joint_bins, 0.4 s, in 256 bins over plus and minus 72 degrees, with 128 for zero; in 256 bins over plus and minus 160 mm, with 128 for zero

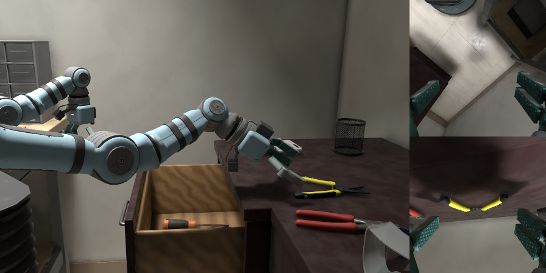R joints 66 12 42 -34 -65 51, 665 -469 281, 52 -66 -54, 81 57 8, 120. L joints 69 0 46 0 -115 0, 552 212 218, 0 0 -100, 0 100 0, 120. Torso joints 125. Camera -46 -790 554, 74 62 -25, 64 -77 1

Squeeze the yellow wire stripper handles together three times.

135 131 102 124 148 135 255 128 128 128 128 128 128 255 128
